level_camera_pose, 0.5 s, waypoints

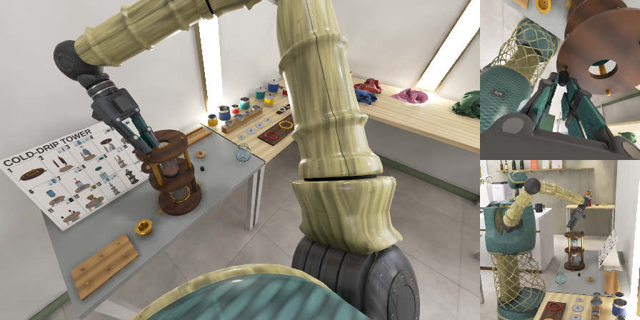R -263 323 409, 46 85 -24, 47 0 88, 18. Camera 670, 0 68 73, 100 0 0
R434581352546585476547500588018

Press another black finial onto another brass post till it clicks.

R434584352546585475547500588000
